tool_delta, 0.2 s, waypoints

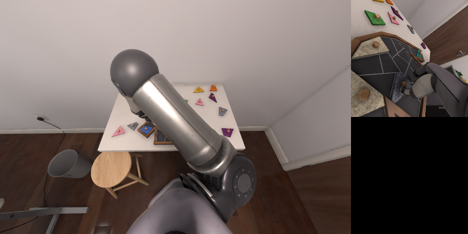R -63 572 330, 0 100 0, 100 0 -7, 5, tips 13 25 105, 13 48 106, 5 37 57, -8 35 51. Base. Head -40 55. Camera 602, 0 82 57, 100 0 0

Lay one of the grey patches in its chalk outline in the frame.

R500500494500500500504t500497500i500503500m500500500r500500499 B500500500 E501500
